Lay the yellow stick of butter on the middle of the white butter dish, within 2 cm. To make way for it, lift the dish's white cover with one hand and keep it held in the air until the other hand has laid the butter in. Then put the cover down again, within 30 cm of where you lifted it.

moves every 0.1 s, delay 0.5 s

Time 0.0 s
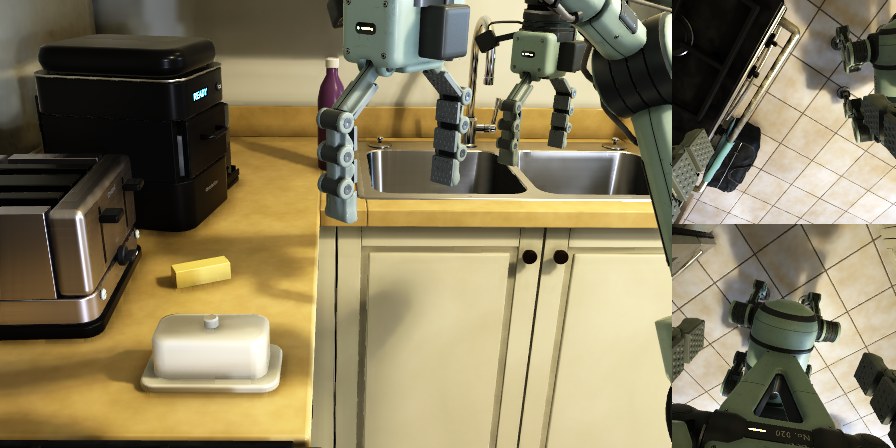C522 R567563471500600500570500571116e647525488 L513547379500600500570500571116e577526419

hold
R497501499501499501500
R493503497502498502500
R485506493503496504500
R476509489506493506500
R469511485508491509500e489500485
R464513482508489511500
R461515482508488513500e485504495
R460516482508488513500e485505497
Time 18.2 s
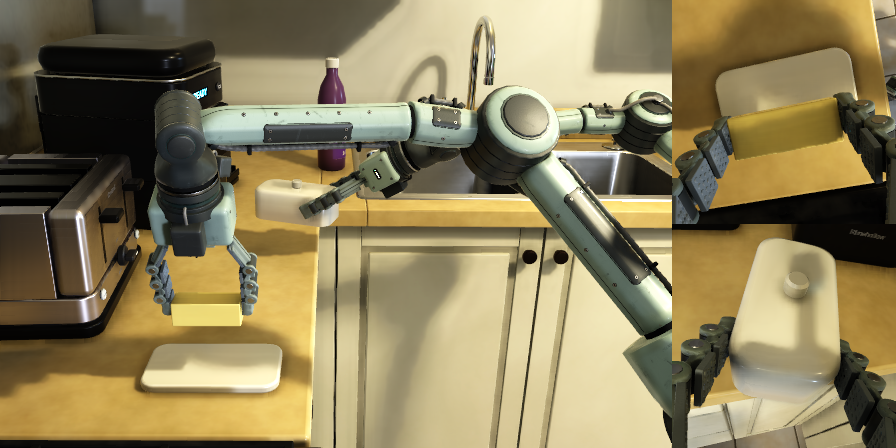C522 R494600528421554528533500594074e627563524 L463598431500594534600500501081e547546427

L500527509
L500527507
L501521504
L500515502
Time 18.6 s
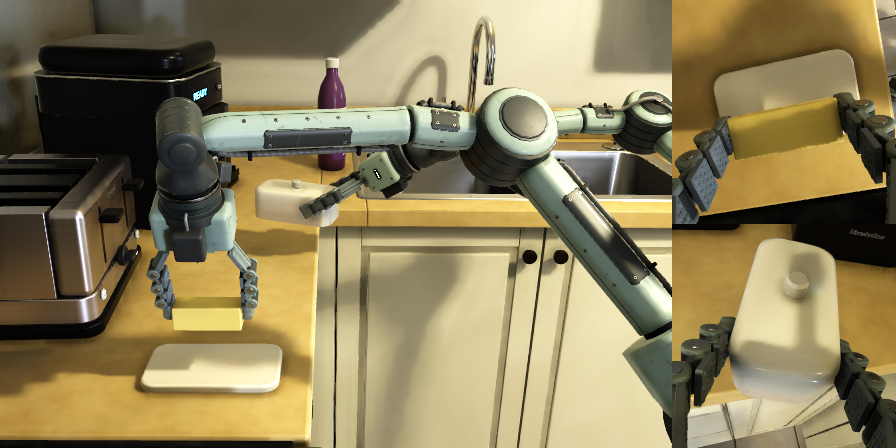C522 R494600528421554528533500594074e627563524 L463602433500594534600500501081e547547429

L500508500
L500503500
hold
L500500500
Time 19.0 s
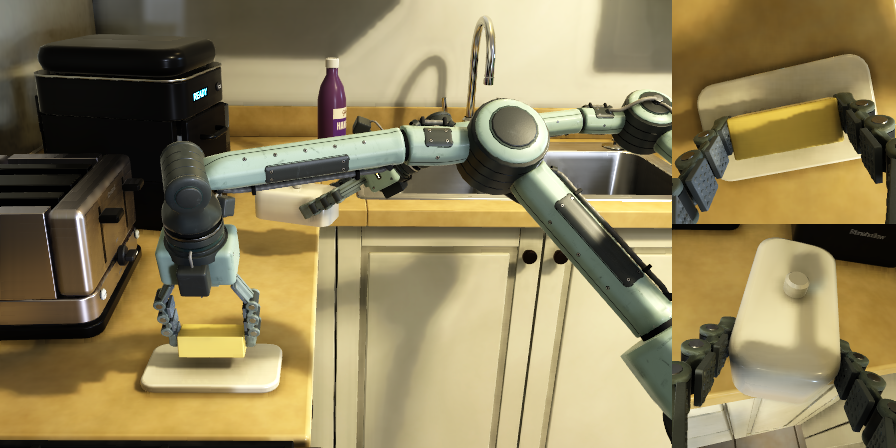C522 R494600528421554528533500594074e627563524 L463613436500594535600500500081e546550432

hold
hold
L500500500500500500535
hold
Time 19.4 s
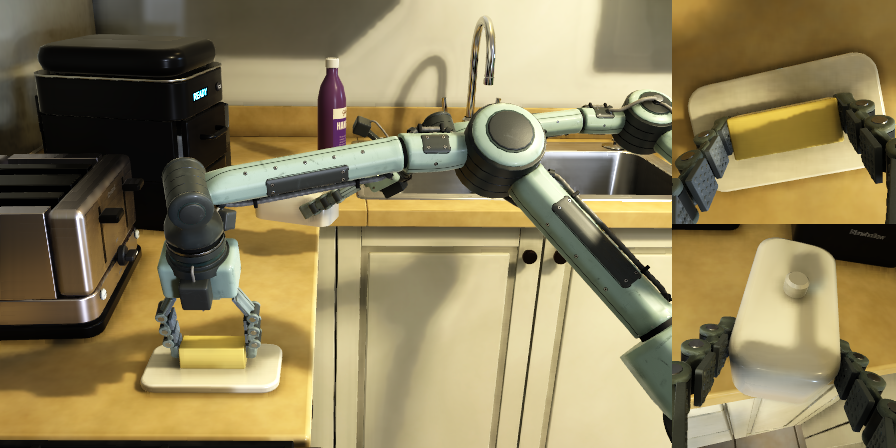C522 R494600528421554528533500594074e627563524 L463616436500594535600500500081e546552433

hold
hold
hold
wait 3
R500499497 L501498498
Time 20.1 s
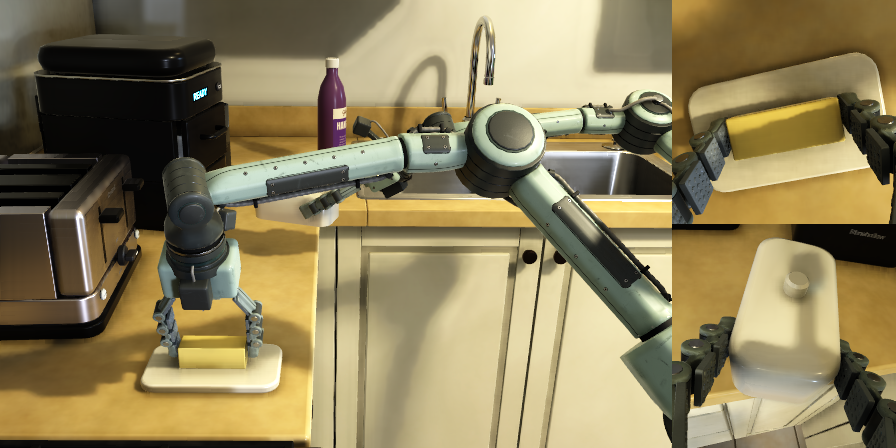C522 R494600528421554528533500594074e627563524 L463616436500594534600500500091e546552433

R498499491500499500500 L501493497
R496499481500498500500 L500485494
R493498469500497500500 L500476490e501490489
R491497458500496500500 L504471484e503486486
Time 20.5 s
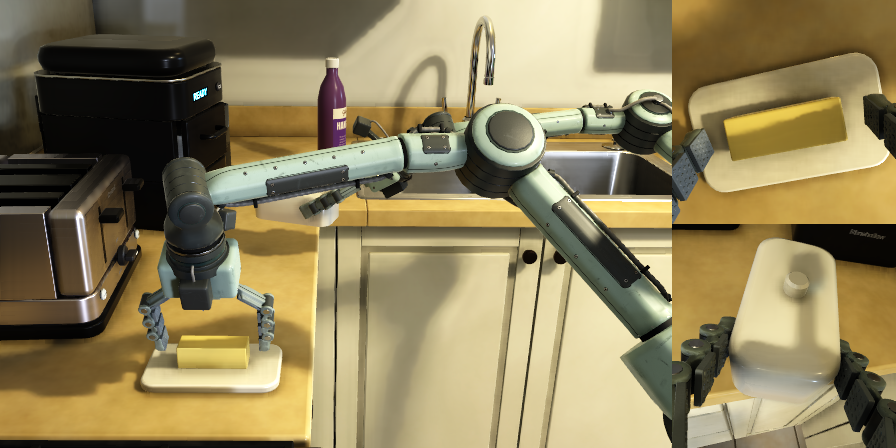C522 R494600528421554528533500594074e627563524 L463616436500594534600500500116e546552433

R489497450500495500500 L508470476
R488498447500494501500 L512474468
R488499446500494501500e484494479 L517480460
R489499446500494500500 L520485458
